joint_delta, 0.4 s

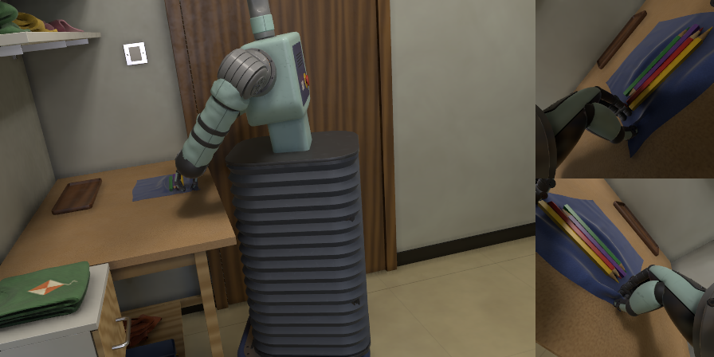R joints 20 62 -43 113 45 -51 51, 432 -261 12, 3 1 -100, 93 36 3, 2, tips 13 34 104, 17 48 105, 4 48 105. L joints 46 2 -73 91 51 -136 153, 367 -67 12, 3 1 -100, -94 -35 -3, 18, tips 12 -25 104, 18 -55 105, 4 -56 105. Torso joints 272. Base. Camera -211 1416 534, 18 -93 -32, -98 -16 -11

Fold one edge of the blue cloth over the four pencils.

R499499500499499501499503t500498501i500500500m500500500 L496498497500497497503482t503474490i499517494m500509496
